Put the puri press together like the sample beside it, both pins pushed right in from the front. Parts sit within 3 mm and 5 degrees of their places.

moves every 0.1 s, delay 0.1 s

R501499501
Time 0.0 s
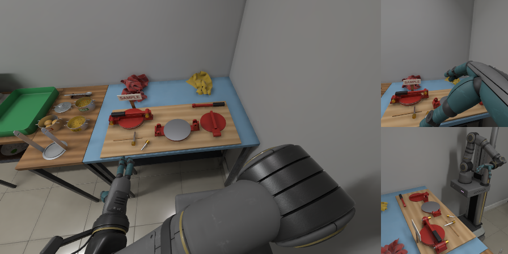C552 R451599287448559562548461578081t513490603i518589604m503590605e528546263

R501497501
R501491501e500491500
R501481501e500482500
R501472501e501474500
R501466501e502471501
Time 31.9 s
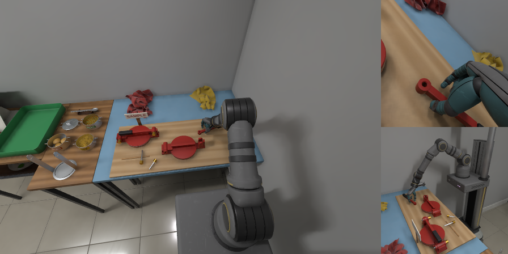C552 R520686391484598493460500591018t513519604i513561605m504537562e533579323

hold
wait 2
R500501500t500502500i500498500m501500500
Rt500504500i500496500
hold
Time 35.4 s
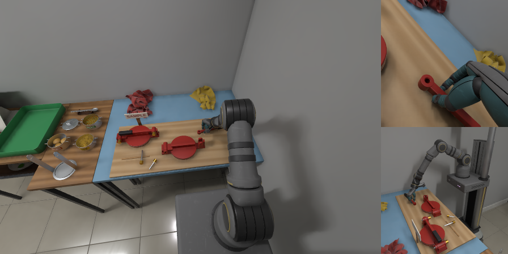C552 R520687391484598492460501592001t515528605i513549606m505535554e533579324

Rt500527487
Rt499528487
Rt498528487
hold
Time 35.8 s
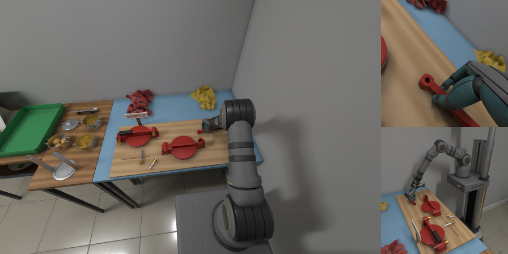C552 R520687391484598492460501592000t514528604i513549606m505534554e533579324

hold
hold
R503499496500496501500
R505498491500492501500
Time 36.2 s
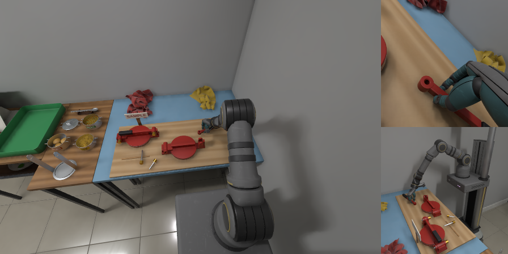C552 R520687391484598492460501591000t512529604i513549606m505534554e533579324

R508497487500489501500
R509496484500487501500
R512496483499485501500
R513496481499483501500
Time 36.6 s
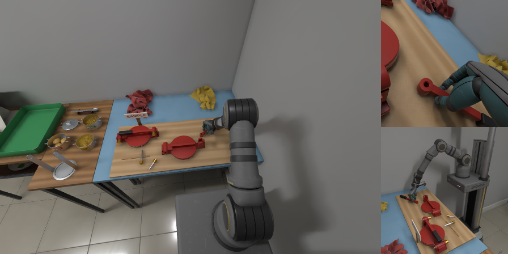C552 R523686386484598490448500585000t509529604i514549606m505534554e535578323

R515496481499482502500
R516496481499481502500
R517497481499481501500e506503501
R518498482499481501500
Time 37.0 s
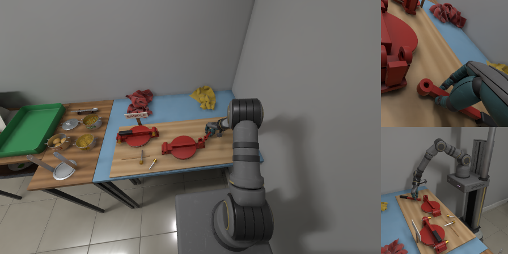C552 R527685380485598487432500574000t509529604i514549606m505534554e538579323

R519498483499481500500
R520499484499481500500
R521499484499481500500
R521499486500482500500
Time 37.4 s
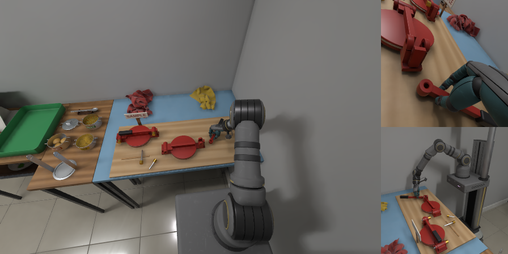C552 R533685375488598483419500558000t508529604i514549606m505534554e540580324

R522499487500482500500
R522499488500482500500
R522500489499481499500
R522499491499482497500
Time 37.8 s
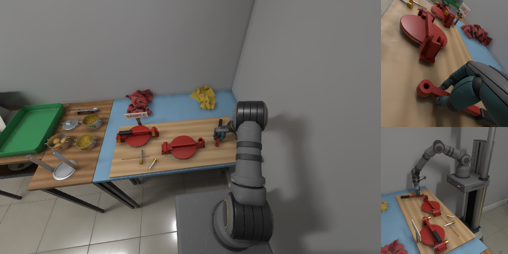C552 R540684371491598481409500542000t508530604i514549606m505534554e543582325

R520500493498483494500
R517499494497485491500
R514499496497487488500
R511499497497489486500
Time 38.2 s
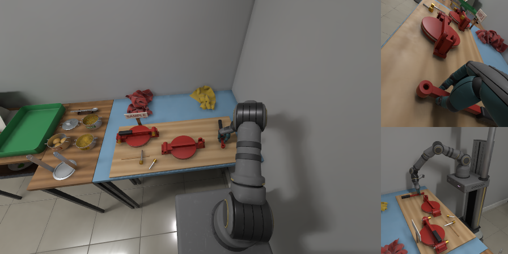C552 R546684368502597478404508526000t507530604i514549606m505534554e542584325

R508500498497491484500
R505500498497493483500
R502500499497496482500
R500500500498498482500e471497499
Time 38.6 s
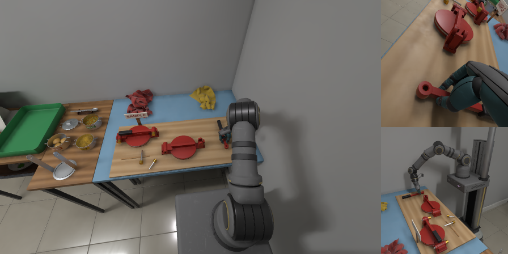C552 R549685368519595476404523517000t507530604i514549606m505534554e538584326

R498500500498499482500
R498500500498499482500
R497500500497499481500
R498500501497499481500
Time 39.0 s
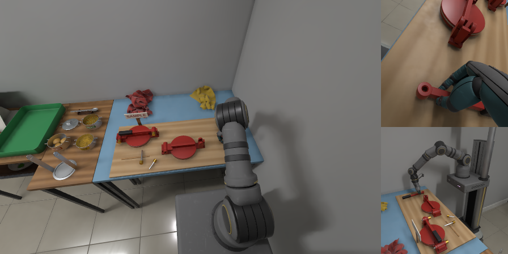C552 R549685368539588474411544515000t507530604i514549606m505534554e528583325

R497500501497499481500
R497500501497499482500
R497500501496500482500
R498499501495500482500
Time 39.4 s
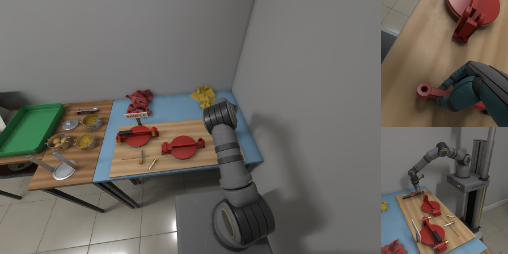C552 R549685368554579471420559513000t507530604i514549606m505534554e521584324

R498499501495500482500
R498499500495499482500
R498498500494499482500
R498498500494499482500
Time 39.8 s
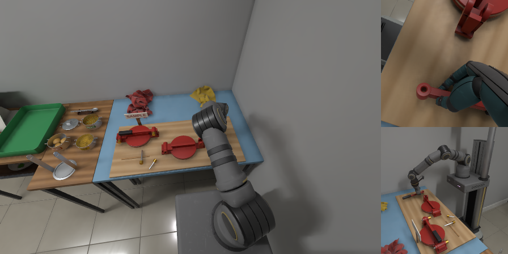C552 R549684368569564467435575509000t507530604i514549606m505534554e512590324

R499498500493499482500
R499497500493498482500
R499497500492498483500
R499497500492498483500
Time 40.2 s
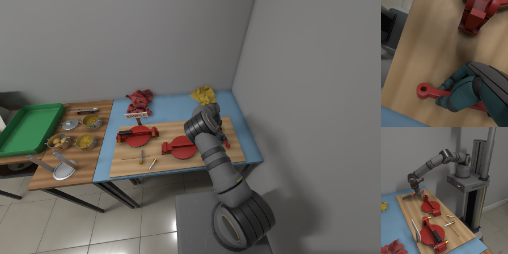C552 R549683368581547464450587502000t508530604i514549606m505534554e507597323

R499497500492498483500
R500497500492498483500
R500497500492498483500
R500498500493498483500
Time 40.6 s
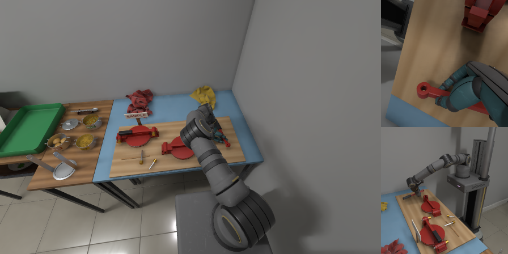C552 R549681368587531463465593495000t508529604i514549606m505534554e505602323

R500498500493498484500
R500498500494498485500
R500498499494498487500
R500498499495498488500
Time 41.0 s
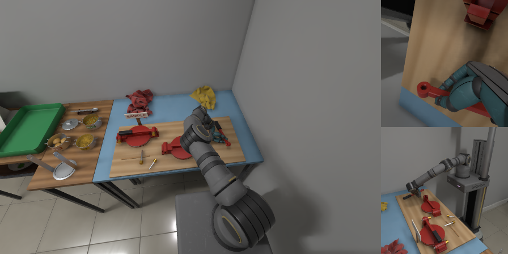C552 R549680368592513463481597488000t509529604i513549606m505534554e504610323

R500498499
R500499500498499495500
hold
hold
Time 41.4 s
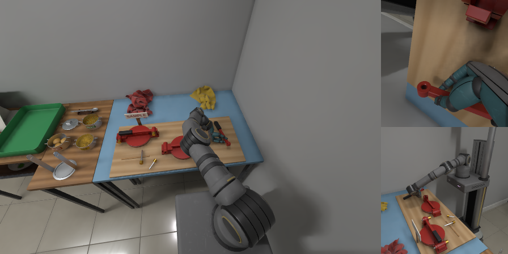C552 R548680368593504465490598484000t509529604i513549606m505534554e504615323

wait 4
R502499499
hold
hold
hold
